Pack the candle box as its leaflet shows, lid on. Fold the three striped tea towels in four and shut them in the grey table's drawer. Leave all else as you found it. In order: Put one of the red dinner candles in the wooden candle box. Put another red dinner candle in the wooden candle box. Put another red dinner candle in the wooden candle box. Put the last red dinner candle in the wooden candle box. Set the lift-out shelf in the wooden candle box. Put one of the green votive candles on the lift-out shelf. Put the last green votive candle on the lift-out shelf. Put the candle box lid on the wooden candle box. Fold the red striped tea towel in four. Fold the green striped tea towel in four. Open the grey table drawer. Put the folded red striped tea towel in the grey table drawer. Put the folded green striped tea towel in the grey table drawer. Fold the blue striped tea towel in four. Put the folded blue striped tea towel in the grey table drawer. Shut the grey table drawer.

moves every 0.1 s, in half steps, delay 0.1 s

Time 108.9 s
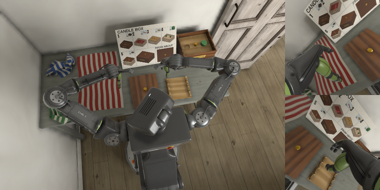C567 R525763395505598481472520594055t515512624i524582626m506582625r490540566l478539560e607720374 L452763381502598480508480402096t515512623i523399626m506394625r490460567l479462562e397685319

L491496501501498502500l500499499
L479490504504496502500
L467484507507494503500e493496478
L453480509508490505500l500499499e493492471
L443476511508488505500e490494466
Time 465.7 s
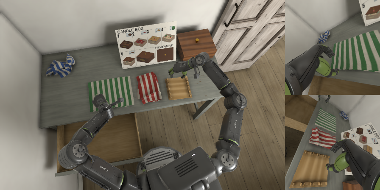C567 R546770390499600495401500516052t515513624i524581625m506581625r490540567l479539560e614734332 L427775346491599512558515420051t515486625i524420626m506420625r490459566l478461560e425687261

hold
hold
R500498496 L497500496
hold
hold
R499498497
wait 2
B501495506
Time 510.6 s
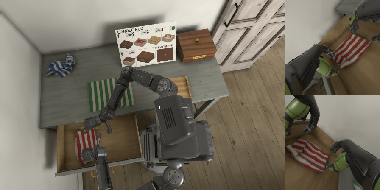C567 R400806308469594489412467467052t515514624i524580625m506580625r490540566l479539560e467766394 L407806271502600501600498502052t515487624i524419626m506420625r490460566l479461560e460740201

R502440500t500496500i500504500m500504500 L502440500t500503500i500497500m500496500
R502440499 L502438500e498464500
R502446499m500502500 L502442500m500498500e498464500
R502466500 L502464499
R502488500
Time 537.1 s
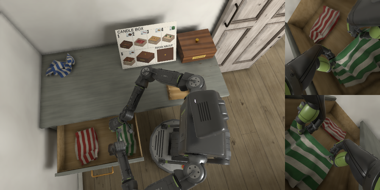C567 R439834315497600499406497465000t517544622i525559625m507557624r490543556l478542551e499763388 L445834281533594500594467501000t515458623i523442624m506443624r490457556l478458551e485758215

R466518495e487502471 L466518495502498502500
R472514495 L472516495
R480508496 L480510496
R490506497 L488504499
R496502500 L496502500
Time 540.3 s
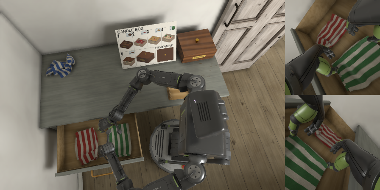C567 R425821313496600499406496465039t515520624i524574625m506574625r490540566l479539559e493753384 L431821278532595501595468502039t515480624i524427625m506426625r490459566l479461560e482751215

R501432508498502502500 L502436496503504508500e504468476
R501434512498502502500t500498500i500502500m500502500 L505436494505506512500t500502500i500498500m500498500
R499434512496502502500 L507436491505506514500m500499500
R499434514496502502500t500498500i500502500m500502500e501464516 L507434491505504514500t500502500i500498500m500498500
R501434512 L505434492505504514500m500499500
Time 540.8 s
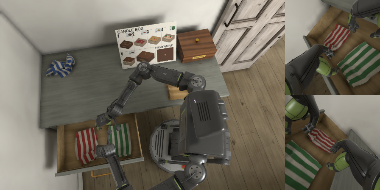C567 R425802315495600496406494467044t514517624i524577625m506577625r490540566l479539559e494744389 L432804276521598504598479496044t515482624i524424625m506424625r490459566l479461560e485743206

R501432514498502502500t501498500i500502500m500502500 L505436492507506517500t500502500i500498500m500498500
R501434514496502502500i500501500m500501500 L507438493507506517500
R499434514496502502500t500498500i500502500m500502500 L507436493505506514500t500502500i500498500m500498500
R499434514498502502500i500501500m500501500 L505436490505506514500
R501438512498500502500t500499500e503466510 L505440492505506514500e516476475
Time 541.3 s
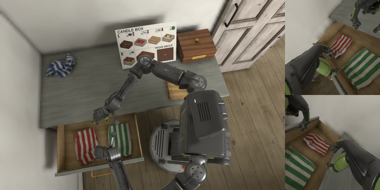C567 R424784319493600493405491469049t515515624i524579625m507579625r490540566l479539559e495736394 L432787274506599508599494491049t515485624i524421625m506421625r490459566l479461560e490738198

R501462508498500502500 L504462496503502508500
R502486502 L504486498502500502500
L502498502
hold
hold
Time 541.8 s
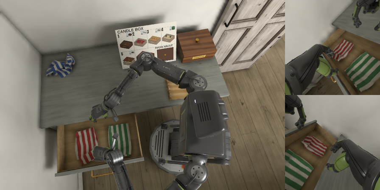C567 R424778320492599492405490469049t515515624i524579625m507579625r490540566l479539559e495733395 L432780273501599510599500489050t515486624i524421625m506420625r490459566l479461560e491735196

hold
hold
R502498502 L504498502
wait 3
R508496503 L501496490500498502500
R514494505 L500494478498494502500
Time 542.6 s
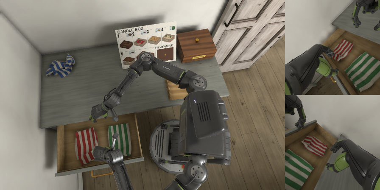C567 R424778320492599492405490469049t515515624i524579625m507579625r490540566l479539559e496733395 L433781273501599510599500489050t515486624i524421625m506420625r490459566l479461560e492736196

R523490510500498500500 L498492458496488504500
R533488515498496500500t500502500m500499500 L494490437495482506500
R541484518498494500500t500501500i500499500 L491490421495476508500
R544484520498494498500 L492488413493474509500
R546484520498494498500m500499500 L490488409493474509500
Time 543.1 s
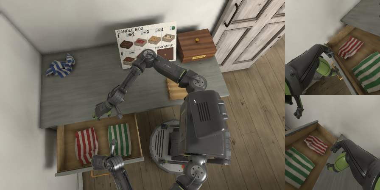C567 R432775323492599491407490466048t515516624i524579625m507579625r490540566l479539559e500732403 L430779256494600506600505505050t515486624i524421625m506420625r490459566l479461560e499735188

R546484520t500501500 L490488409493474509500e535492471
R546482522500496500500t500505500i500498500m500497500r500500499 L490488407493474509500e537490471
R546482522498494500500t500501500i500500501m500499500r501500500 L490488409493474509500
R546484520498494498500t500505500i500497500m500497500r500500499 L490490411493474507500
R544484520498494498500t499500500i500499500m500499500r500500501 L488488409493474507500
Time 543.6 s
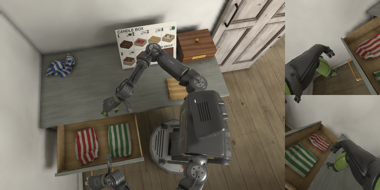C567 R444771329493599489408490462044t515518624i524578626m506576625r490540566l479539559e508730412 L427776230485599498595515529050t515486624i524421625m506420625r490459566l479461560e510734180

R544484520498494498500t500499500 L488488409493474509500
R546482520498494500500t500499500i500499500 L490488411493474509500
R546482520500494500500 L490488409493474509500
R546484520500494498500t500501500m500499500e534490527 L490488409491474509500
R546484520498494498500m500499500e536488525 L488488409491472509500
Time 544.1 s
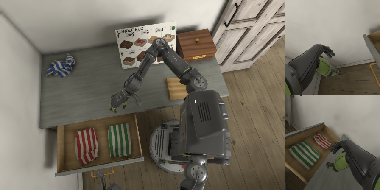C567 R456767334494599488410490457042t515518624i524575625m506575625r490540566l479539559e517729420 L423773204479597488583524550050t515486624i524421625m506420625r490459566l479461560e517734176

R544484520t500501500i500499500 L488488413493474509500
R540486520498496498500 L491490421493476507500
R537488517498494498500 L492490431495480508500
R525490512 L494490451495486506500
R515492507 L499494472498492504500e498494500
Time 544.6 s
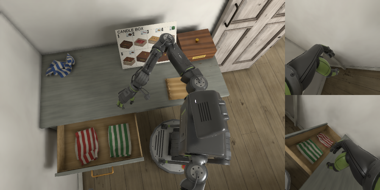C567 R467763339496599487412490453040t515519624i524574625m506574625r490540566l479539559e526728425 L420771181476594477568533566050t515486624i524421625m506420625r490459566l479461560e519734175

R508496505 L499496490498496502500
hold
hold
hold
hold
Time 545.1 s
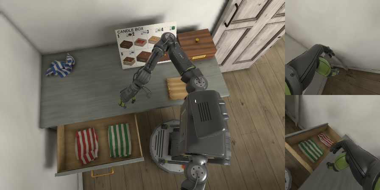C567 R468763339496599487412490453040t515519624i524574625m506574625r490540566l479539559e527728425 L420771179476594476566534567050t515486624i524421625m506420625r490459566l479461560e518734175

hold
B500500498
B501501492
B503502484
L502498500 B505503476
B506504468
B508504460
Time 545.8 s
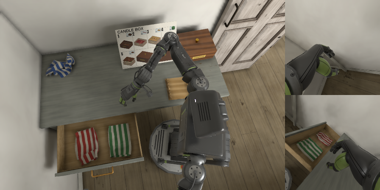C567 R469763344496599487410490458040t515519624i524574625m506574625r490540566l479539559e534728427 L412771186474594477570534563050t515486624i524421625m506420625r490459566l479461560e507734178

B509505453
B510506446
B512507440
B513507435
B514507430
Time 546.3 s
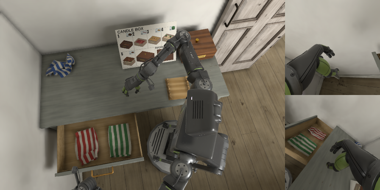C567 R474763361493599488403490477040t515519624i524574625m506574625r490540566l479539559e555728429 L386771218470594483581534548050t515486624i524421625m506420625r490459566l479461560e476734192

B514508427
B515508424
B515508420
B515509420
B516509419
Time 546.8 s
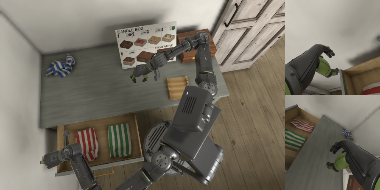C567 R487763383490599490401490506040t515519624i524574625m506574625r490540566l479539559e585728424 L361771272467594492591534522050t515486624i524421625m506420625r490459566l479461560e439734220

B516508419
B516508421
B515508424
B514508427
B513508430
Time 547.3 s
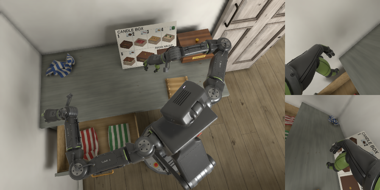C567 R506763401487599494407490536040t515519624i524574625m506574625r490540566l479539559e612728411 L353771333466594502594534494050t515486624i524421625m506420625r490459566l479461560e413734260

B513507434
B512506440
B510506446
B509505452
B508504459
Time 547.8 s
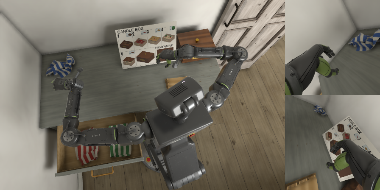C567 R525763410486599497418490556040t515519624i524574625m506574625r490540566l479539559e629728396 L359771380467594510590534472050t515486624i524421625m506420625r490459566l479461560e401734293

B506504468
B504503475
B503502484
B502501492
hold
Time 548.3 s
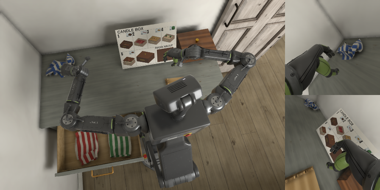C567 R533763413486599498424490564040t515519624i524574625m506574625r490540566l479539559e635728389 L366771399469594513586534463050t515486624i524421625m506420625r490459566l479461560e398734306

hold
hold
B501500494
B503501479
B505502461
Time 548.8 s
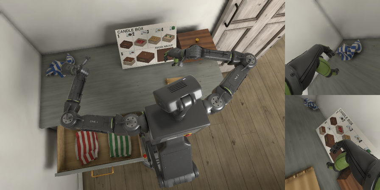C567 R534763413486599499425490565040t515519624i524574625m506574625r490540566l479539559e637728387 L367771401469594514586534462050t515486624i524421625m506420625r490459566l479461560e398734310

B507502449
B508501446
B507501451
B505501464
B502501483
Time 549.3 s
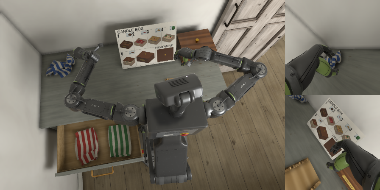C567 R553763415486599501438491578040t515519624i524574625m506574625r490540566l479539559e648728371 L386771434472594519577534447050t515486624i524421625m506420625r490459566l479461560e400734338

hold
hold
hold
hold
hold
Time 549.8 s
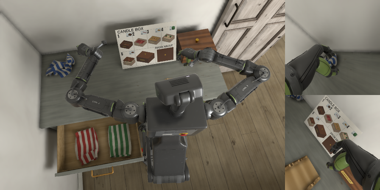C567 R554763414486599502440490579040t515519624i524574625m506574625r490540566l479539559e648728370 L388771436472594520577534446050t515486624i524421625m506420625r490459566l479461560e400734339

hold
hold
L495498495
L487502493499502498500t500499500i500501500m500501500
L476508488497502495500
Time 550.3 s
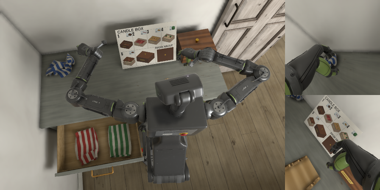C567 R554763414486599501440490579040t515519624i524574625m506574625r490540566l479539559e648728370 L387771436472594520576534445050t515486624i524421625m506420625r490459566l479461560e399734338

L467512483495502495500
L458516479495504495500i500501500m500501500
L451516475495506495500t500499500
L451516475494506492500t500495500i500503500m500503500l500500499
L451518475494504492500t500499500i500501500m500501500
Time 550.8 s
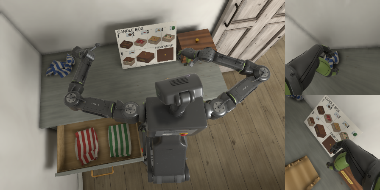C567 R554763414486599501440490579040t515519624i524574625m506574625r490540566l479539559e648728370 L376776431479596516576527441047t515484624i524422626m506422625r490459566l479461560e398734331

L451518475494504492500t500495499i500503499m500503499
L451518475494504492500t500499500i500501500m500501500
L450518477496504493500t500500501l500500501
L449518475495504495500t500501500
L449518475493504494500i500501500m500501500
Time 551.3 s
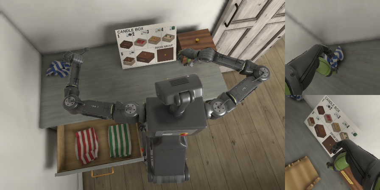C567 R554763414486599501440490579040t515519624i524574625m506574625r490540566l479539559e648728370 L361782424487599510575517436042t515481625i524425625m506424625r490459566l478461560e397734327

L450518477494506492500t500498500
L452518477496506493500t500494499i500503499m500502499l501500499
L451518475496504493500t500501500i500501500m500501500l501500500
L451516475493504494500t500496500i500503500m500503500l500500499
L450516477493504494500t500502500i500499500m500499500l500501500
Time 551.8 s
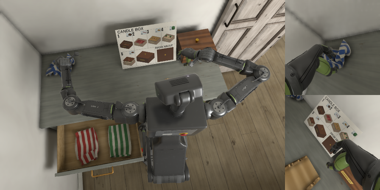C567 R554763414486599501440490579040t515519624i524574625m506574625r490540566l479539559e648728370 L347788418495600505573507432038t515479624i524427625m506426625r490459566l479461560e398735329

L455516480495504495500t500495500i500502500m500502500l500500499
L461514482495504495500t500501500i500500501m500501500l500500501
L475508485i500501500m500501500
L486502490498502500500
L495498495
